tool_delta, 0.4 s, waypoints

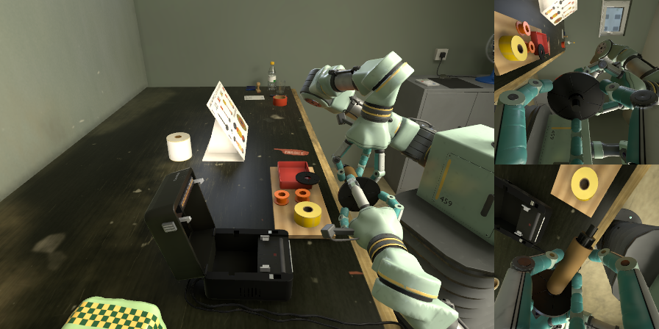R 254 371 609, -11 99 0, 99 11 -5, 43, tips 0 -31 147, 25 15 147, -25 15 147. L 240 375 535, 5 0 100, -50 -86 2, 80, tips 0 47 146, 42 -25 146, -42 -25 146. Base. Camera 1456, -1 48 88, 100 1 0

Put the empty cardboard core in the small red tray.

R500500500500500500481t500510497i491494496m511494496 L500500500500500500485t500471492i460520485m540521485 B500500500
